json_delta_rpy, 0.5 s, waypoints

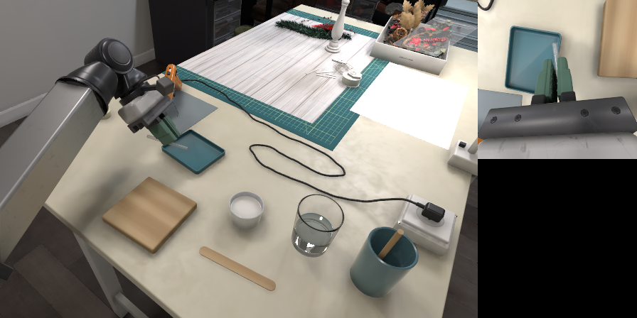R 219 -989 84, -62 -15 -77, -25 97 1, 6. Camera -185 -630 518, 39 -62 -68, -81 -58 7

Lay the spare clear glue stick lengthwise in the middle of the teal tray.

{"arm": {"position": {"x": -10.3, "y": -55.4, "z": -23.8}, "rotation": {"roll": -0.3, "pitch": 0.1, "yaw": -17.7}, "grip": 0.05}}
